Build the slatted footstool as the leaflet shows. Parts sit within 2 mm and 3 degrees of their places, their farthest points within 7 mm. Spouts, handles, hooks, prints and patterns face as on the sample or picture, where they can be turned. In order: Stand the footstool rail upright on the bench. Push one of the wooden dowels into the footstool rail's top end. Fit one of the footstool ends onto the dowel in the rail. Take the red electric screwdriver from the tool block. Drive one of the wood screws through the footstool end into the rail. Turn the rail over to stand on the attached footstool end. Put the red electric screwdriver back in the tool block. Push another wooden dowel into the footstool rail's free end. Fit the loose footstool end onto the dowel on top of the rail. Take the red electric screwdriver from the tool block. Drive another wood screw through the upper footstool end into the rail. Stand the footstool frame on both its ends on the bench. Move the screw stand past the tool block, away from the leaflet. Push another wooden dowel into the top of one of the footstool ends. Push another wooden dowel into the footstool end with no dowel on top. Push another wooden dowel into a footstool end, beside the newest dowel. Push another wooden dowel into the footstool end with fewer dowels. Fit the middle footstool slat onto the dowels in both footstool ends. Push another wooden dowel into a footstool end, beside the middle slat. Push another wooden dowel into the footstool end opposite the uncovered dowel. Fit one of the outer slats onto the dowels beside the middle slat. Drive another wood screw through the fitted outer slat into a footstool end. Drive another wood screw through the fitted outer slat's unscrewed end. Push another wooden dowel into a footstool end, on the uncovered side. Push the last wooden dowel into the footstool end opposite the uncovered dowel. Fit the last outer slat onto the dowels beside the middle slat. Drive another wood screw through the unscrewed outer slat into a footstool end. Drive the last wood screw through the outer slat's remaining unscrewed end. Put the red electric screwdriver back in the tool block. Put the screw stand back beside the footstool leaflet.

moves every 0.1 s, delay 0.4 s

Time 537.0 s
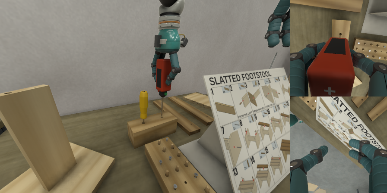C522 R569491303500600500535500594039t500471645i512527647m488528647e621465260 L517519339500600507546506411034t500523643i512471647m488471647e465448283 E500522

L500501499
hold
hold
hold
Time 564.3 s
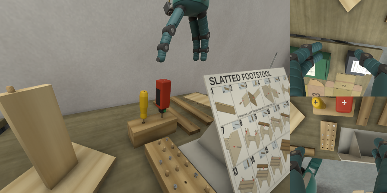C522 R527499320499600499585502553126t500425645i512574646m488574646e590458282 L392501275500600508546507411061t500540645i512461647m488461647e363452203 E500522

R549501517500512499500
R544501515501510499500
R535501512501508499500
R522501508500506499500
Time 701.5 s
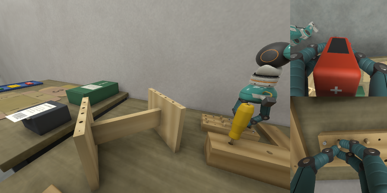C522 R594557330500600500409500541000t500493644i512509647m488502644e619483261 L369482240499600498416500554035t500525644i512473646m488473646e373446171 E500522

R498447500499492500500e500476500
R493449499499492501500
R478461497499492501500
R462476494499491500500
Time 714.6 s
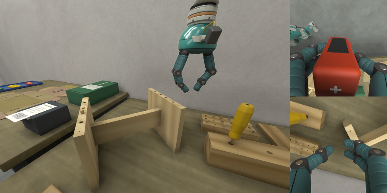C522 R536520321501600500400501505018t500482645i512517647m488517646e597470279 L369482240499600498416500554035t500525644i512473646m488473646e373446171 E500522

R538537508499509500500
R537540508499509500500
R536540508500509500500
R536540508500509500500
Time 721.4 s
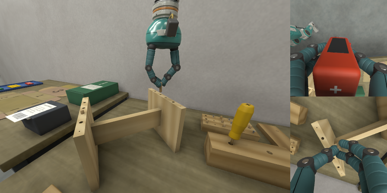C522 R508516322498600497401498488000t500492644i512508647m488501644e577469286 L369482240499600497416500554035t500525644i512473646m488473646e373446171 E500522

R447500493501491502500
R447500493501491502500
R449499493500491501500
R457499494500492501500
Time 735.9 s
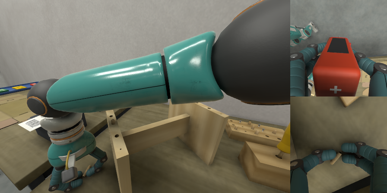C522 R459576293500600500415500448008t500487630i512512630m488512630e530499276 L369482240499600498416500554035t500525644i512473646m488473646e373446171 E500522

R501501500t500500499i500500499m500499499
Rt500501498i500500499m500498499
Rm500498499
Rt500503498i500498499
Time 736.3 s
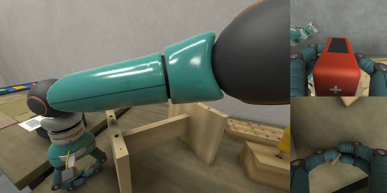C522 R459576293500600500415500448000t500490630i512507630m488508630e530499276 L369482240499600497416500554035t500525644i512473646m488473646e373446171 E500522

Rt500503499m500497499
hold
R500501500t500502499
hold
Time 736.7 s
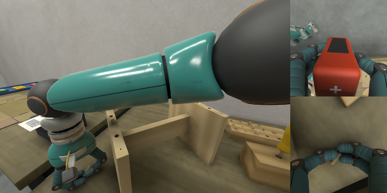C522 R459576292500600500415500448000t500490629i512506630m488508630e531499276 L369482240499600498416500554035t500525644i512473646m488473646e373446171 E500522

hold
hold
hold
hold
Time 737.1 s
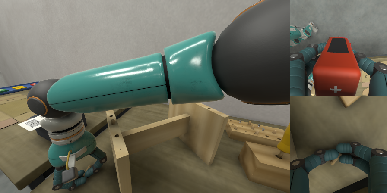C522 R459576293500600500415500448000t500491629i512504629m488508630e530499276 L369482240499600498416500554035t500525644i512473646m488473646e373446171 E500522

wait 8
R500500501
R500497501
R500495500
R500493500
R500492500
R500491500
R500491499
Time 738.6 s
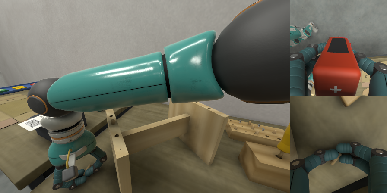C522 R459575293500600500415500448000t500491629i512504629m488508630e531499276 L369482240499600497416500554035t500525644i512473646m488473646e373446171 E500522

R500490500
R500490500
R500491500
R500494500
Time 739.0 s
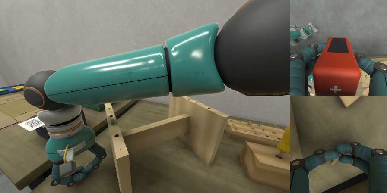C522 R460572293500600500415500448000t500491629i512504629m488508630e531498277 L369482240499600498416500554035t500525644i512473646m488473646e373446171 E500522

hold
hold
hold
R500494500502496499500
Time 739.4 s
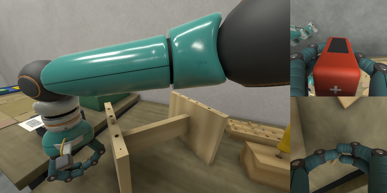C522 R459568293500600500415500448000t500491629i512504629m488508630e532496278 L369482240499600498416500554035t500525644i512473646m488473646e373446171 E500522

R500487499504491497500
R500480499505487495500
R499476499506485494500
R499474499507484494500t500502500m500496498
R500474499507484494500
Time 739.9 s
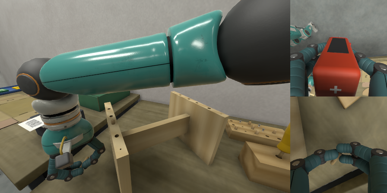C522 R460567293501600500415500447000t500491629i512504629m488508630e532495279 L369482240499600498416500554035t500525644i512473646m488473646e373446171 E500522

R500473500507484494500
R500473500507483493500
R499473499506483492500
R499474498506484492500e492476499
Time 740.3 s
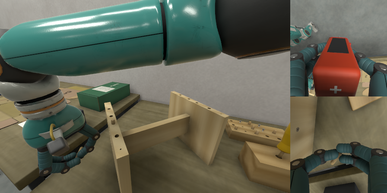C522 R459557292508599511430513430000t500491629i512504629m488507630e529487280 L369482240499600498416500554035t500525644i512473646m488473646e373446171 E500522

R500473498506484492500e492475498
R500473500506485491500e492477497
R500474500505485490500e490479496
R500475499505485489500
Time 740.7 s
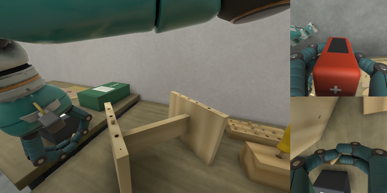C522 R460545293513596524451527417000t500491629i512504629m488508631e526478280 L369482240499600497416500554035t500525644i512473646m488473646e373446171 E500522

R499473499505485489500
R499473499505486489500
R500474499505486489500
R501476500504485489500e493474493
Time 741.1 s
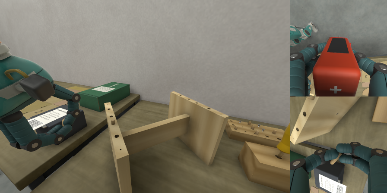C522 R460534292519591536476540411000t500491629i512504629m488508631e523468279 L369482240499600497416500554035t500525644i512473646m488473646e373446171 E500522

R504479502504486488500e494470492
R507482505504487487500e496475493
R509486507504487487500e499481494
R512489510504488487500e500478493
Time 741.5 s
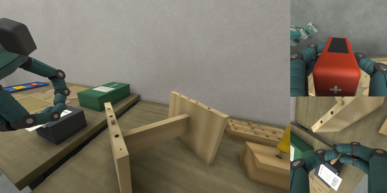C522 R460522292524585548503548412000t500491629i512504629m488508631e519459277 L369482240499600498416500554035t500525644i512473646m488473646e373446171 E500522

R515493513503488486500e501481495
R518498514503489485500
R519500515503489485500
R520500516503489485500
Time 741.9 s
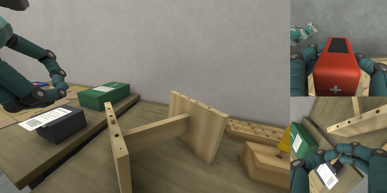C522 R462514294528576558531550419000t500491629i512504629m488508631e517449274 L369482240499600498416500554035t500525644i512473646m488473646e373446171 E500522

R520501516503489485500
R520501516503490484500
R520500517503491484500
R520500517502491484500
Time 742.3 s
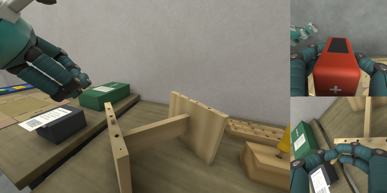C522 R470512301533566567555545429000t500491629i512504629m488508631e519443273 L369482240499600497416500554035t500525644i512473646m488473646e373446171 E500522

R520501516502491483500
R520501516502492483500
R520501516502493483500
R520501516502494482500
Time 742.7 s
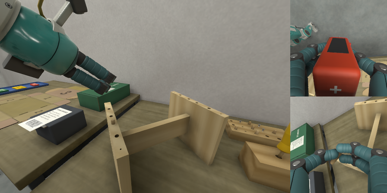C522 R479512308536555575574532441000t500491629i512504629m488508631e521441274 L369482240499600498416500554035t500525644i512473646m488473646e373446171 E500522

R520501516502494482500
R520501517502494482500
R521501517502494482500
R521501516501494482500
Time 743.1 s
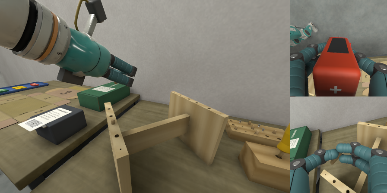C522 R487512316539543582587513452000t500491629i512504629m488508631e523440274 L369482240499600498416500554035t500525644i512473646m488473646e373446171 E500522

R520500516501495482500e498499498
R520500516502496482500
R520501516502497482500
R520503517501498482500e503510506
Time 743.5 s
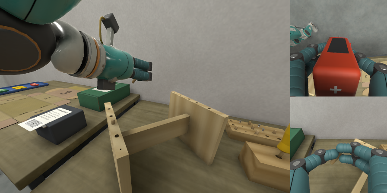C522 R496512323541529586591489460000t500491629i512504629m488508631e523440275 L369482240499600498416500554035t500525644i512473646m488473646e373446171 E500522

R520501517501498481500
R520501516502498482500
R516499513502498485500
R512501509501499489500
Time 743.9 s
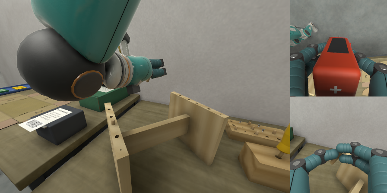C522 R505513331541516590587465466000t500491629i512504629m488508631e523441274 L369483240499600498416500554035t500525644i512473646m488473646e373446171 E500522

R507500505500500494500
R503500502500500498500i500499500m500495497
hold
hold
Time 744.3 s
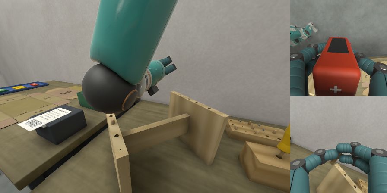C522 R513512338541503591576444467000t500491629i512504629m488508631e523444276 L369482240499600498416500554035t500525644i512473646m488473646e373446171 E500522

hold
B498495500
B495488500
R502500499 B492480500
